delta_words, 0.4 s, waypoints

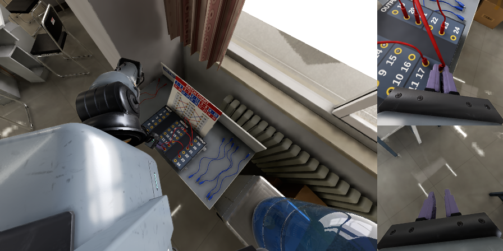R -431 926 -144, -51 86 -9, -29 -7 96, 24. L -181 874 174, 56 76 -33, -50 0 -86, 10. Base. Head 74 69. Camera 1747, 0 93 36, 100 0 0

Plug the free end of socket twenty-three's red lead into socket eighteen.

R near 1 L left 1 down 17 away 1 tipaway 1 tipleft 2 close 10 B500500500 E499500
